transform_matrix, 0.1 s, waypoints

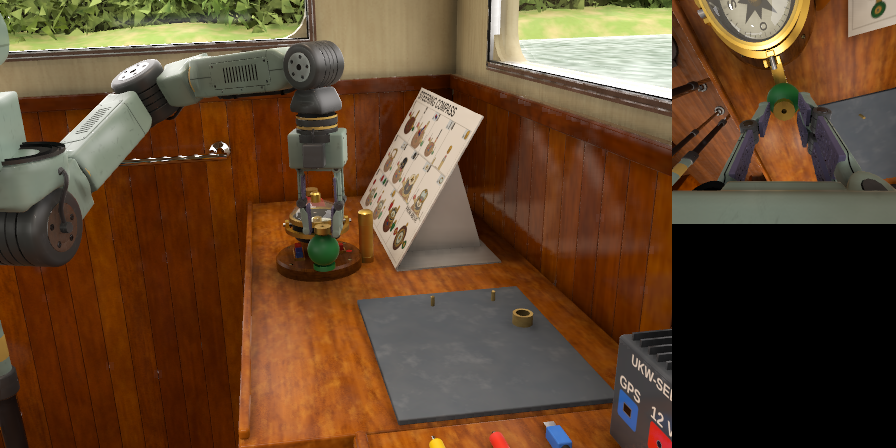R 650 30 940, 0 0 -100, 92 -39 0, 35. Base. Camera 437 -937 1266, 22 92 -32, 97 -25 -4
matrix: 0.390 0.921 0.002 0.650 0.921 -0.390 -0.001 0.030 0.000 0.002 -1.000 0.940; gripper: 0.035
base: 0.000 0.000 0.000

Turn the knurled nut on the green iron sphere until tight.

matrix: 0.396 0.918 0.001 0.650 0.918 -0.396 -0.001 0.030 0.000 0.001 -1.000 0.940; gripper: 0.015
